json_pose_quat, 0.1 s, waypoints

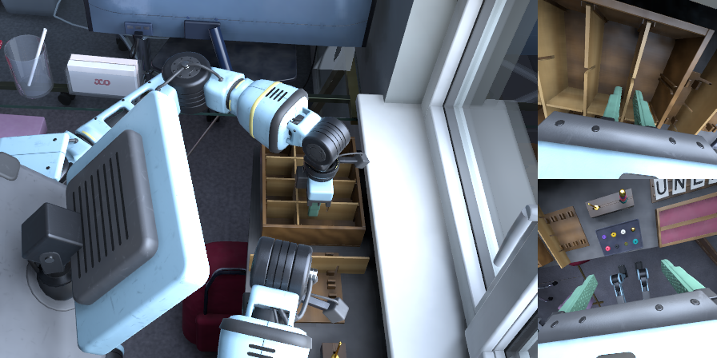R 495 -63 259, 0 0 -100, 0 -100 0, 110. L 603 337 55, 0 1 -100, 1 -100 -1, 21. Base. Camera 422 -515 1228, 6 61 -79, 100 -1 7
{"right": {"position": [0.495, -0.063, 0.259], "rotation": [0.000, 1.000, 0.000, 0.001], "gripper": 0.110}, "left": {"position": [0.603, 0.337, 0.055], "rotation": [0.003, -1.000, -0.004, -0.001], "gripper": 0.021}, "base": [0.000, 0.000, 0.000]}

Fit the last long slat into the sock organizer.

{"left": {"position": [0.603, 0.336, 0.081], "rotation": [-0.003, -1.000, -0.003, -0.002]}}
